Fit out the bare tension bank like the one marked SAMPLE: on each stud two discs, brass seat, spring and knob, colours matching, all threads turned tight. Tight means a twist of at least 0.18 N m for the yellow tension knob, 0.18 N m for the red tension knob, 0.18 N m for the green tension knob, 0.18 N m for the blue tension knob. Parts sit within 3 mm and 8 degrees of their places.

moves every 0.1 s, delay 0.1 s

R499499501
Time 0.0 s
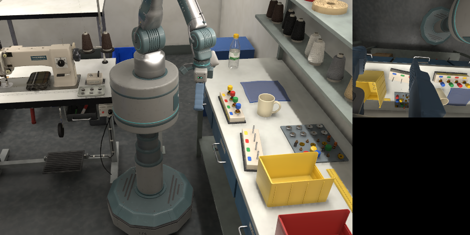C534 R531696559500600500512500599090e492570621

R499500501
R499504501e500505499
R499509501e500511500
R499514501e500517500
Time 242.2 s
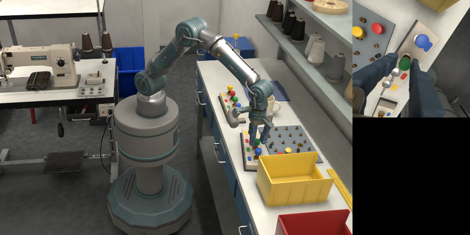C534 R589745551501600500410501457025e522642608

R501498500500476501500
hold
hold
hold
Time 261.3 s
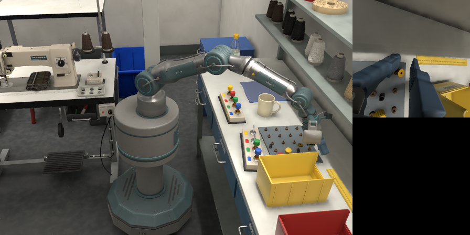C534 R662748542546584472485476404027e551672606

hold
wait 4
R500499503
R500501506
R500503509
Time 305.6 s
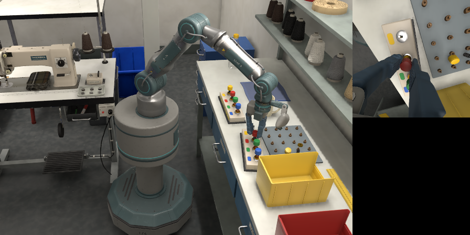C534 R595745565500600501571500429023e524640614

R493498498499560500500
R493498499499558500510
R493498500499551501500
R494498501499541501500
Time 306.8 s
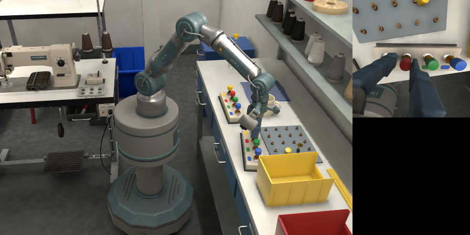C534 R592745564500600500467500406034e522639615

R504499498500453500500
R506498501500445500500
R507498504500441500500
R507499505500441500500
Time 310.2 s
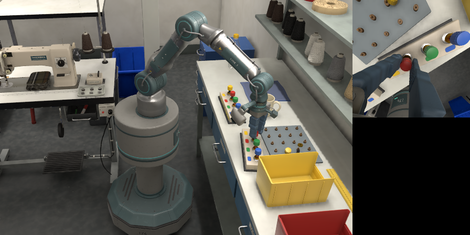C534 R590745565500600500424500435024e521638616

R497498505500547499500
R498498506500555499500
R499498507500560499500
R500498507499561499500
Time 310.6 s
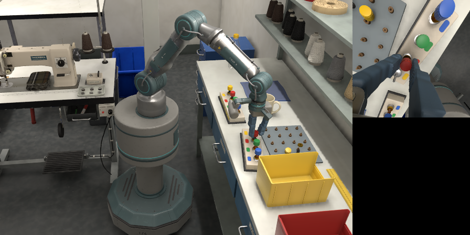C534 R590745567500600500400500500024e520637617

R502499506499560499500
R503499506500560499500
R504498505500560499500
R505498504499560499500
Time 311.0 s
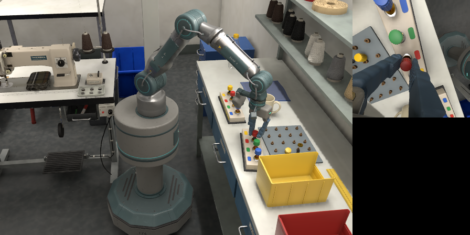C534 R591745570499600500436499577024e521638617

R505498502499560499500
R505498501499559499500
R505498500499559499500
R505498498498560499500
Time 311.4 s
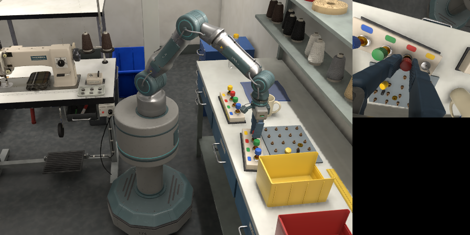C534 R593745570499600501517499599024e522638617

R505498497498560499500
R504498496498560499500
R503498495499560500500
R501498495499560500500
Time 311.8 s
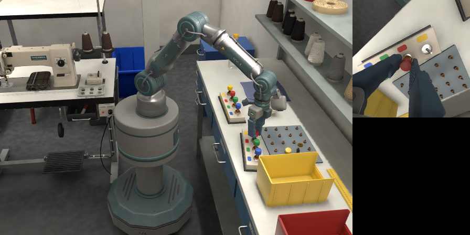C534 R595745569500600501587500550024e524640616

R500498494499559500500
R499498494499559500500
R497498494498560500500
R496498495498560500500
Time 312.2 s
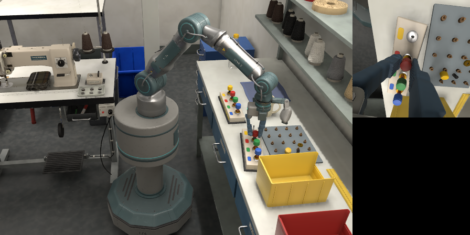C534 R595745567500600501594500466024e524640615

R495498496499560500500
R494498497499560500500
R493498498499560500500
R493498499499558500510
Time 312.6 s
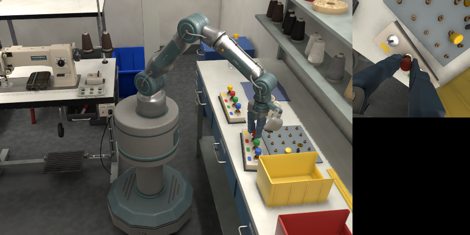C534 R594745565501600501534500406024e523640614

R494498500499551501500
R495498501499541501500
R496499502499524500500
hold
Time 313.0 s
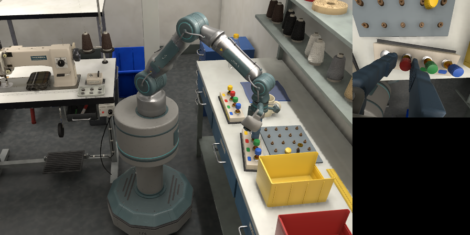C534 R592745564500600500467500405034e522639615

hold
hold
hold
hold
R501498499500484500500
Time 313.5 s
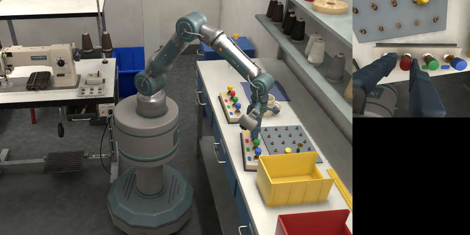C534 R591745564500600500465500406034e522639615

R503498497501467500500
R505499498501453501500
R506499501500445500500
R507499503500441500500
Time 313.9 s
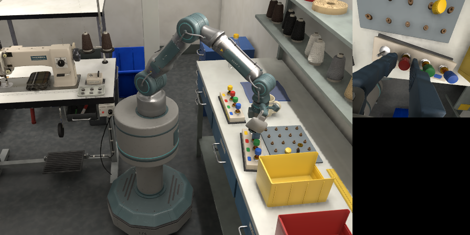C534 R593745563499600500515500401034e524640614

R506498505500440500500
R505499506500440500500
R504498507500441500500
R502498508500441500500
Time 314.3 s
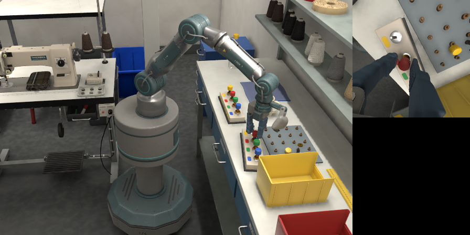C534 R596745565500600500586500448034e525641615

R501498509501440500500
R499498509501440500500
R497499509501440500500
R495499508500440500500
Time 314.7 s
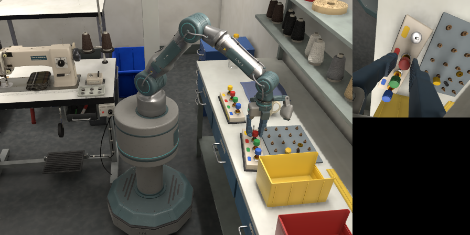C534 R596745569500600500595500532034e524640616

R494499507500440500500
R493498506501441500500
R492498504501441500500
R491499502500440501500
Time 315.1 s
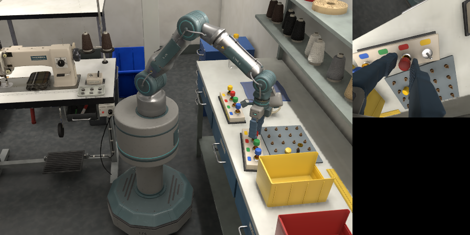C534 R594745571500600500537500593034e522638618

R491499501500440501500
R492498500500440501500
R492498498501440500500
R493499496501440500500
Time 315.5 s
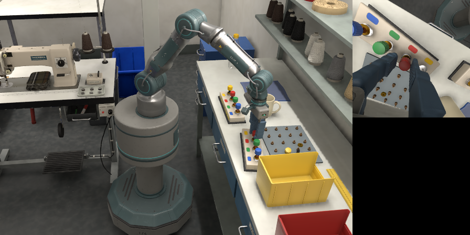C534 R591745571500600500452500588034e520637618

R494499495500441501500
R495499494500441501500
R497498493500440500500
R499498493500440500500
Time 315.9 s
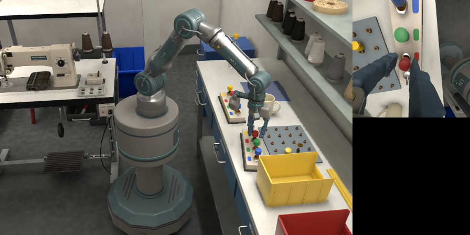C534 R589745568500600500402500520034e520637617

R501499494500442500481
R503499496500449500500
R504499497500459500500
R502498500499476500500
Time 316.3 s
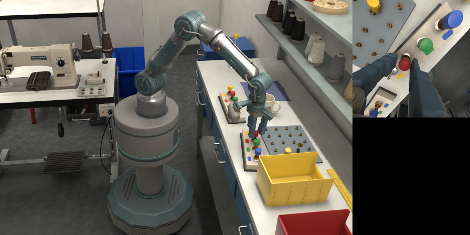C534 R590745565500600501416500445028e521638615

R499498501499491500500
hold
hold
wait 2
R497498503500516500500
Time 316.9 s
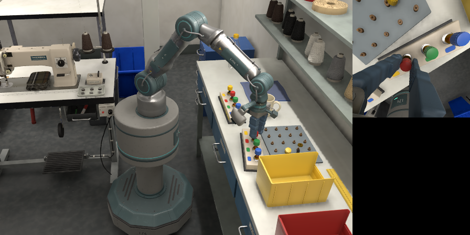C534 R591745565500600500425500433024e521638615

R496498504500533500500
R496498506500548500500
R497498507500556499500
R499498508499560499500
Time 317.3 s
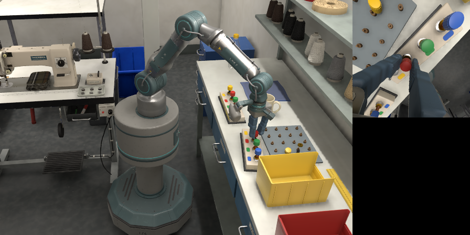C534 R590745567500600500402500478024e520638616

R500498508500561499500
R502498507500561499500
R503498507500560499500
R504498505500559499500
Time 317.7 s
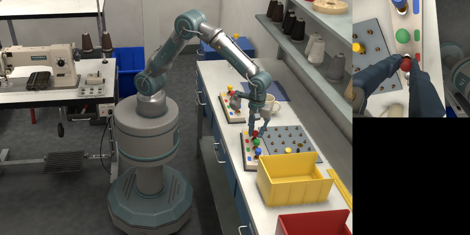C534 R590745569499600500421500561024e521637617

R505498504499560499500
R506498503499560499500
R506498501499560499500
R506498500499560499500
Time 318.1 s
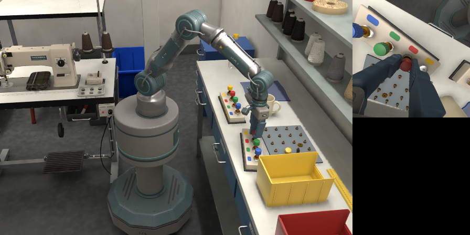C534 R592745570499600500496500600024e522638617

R506498498499560499500
R505498497498559499500
R504498496498559499500
R503498495498560499500
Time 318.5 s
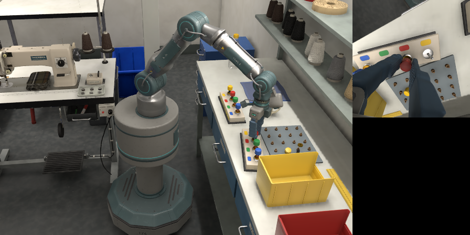C534 R595745570500600501574500568024e524639616

R502498494499560500500
R500498493499560500500
R499498493499560500500
R497498494499559500500
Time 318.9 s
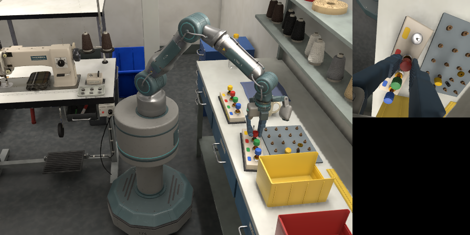C534 R596745567500600501599500487024e524640615

R496498494498559500500
R495498495498560500500
R493498496499560500500
R493498497499560500500
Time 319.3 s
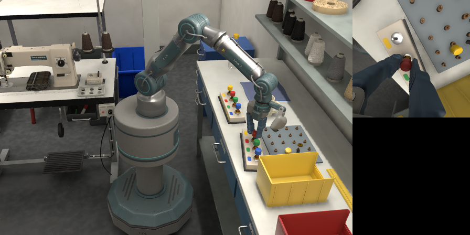C534 R595745565500600501554500416024e523640614

R492498499499558500510
R493498500499551500500
R494498501499541501500
R495498501499524501500
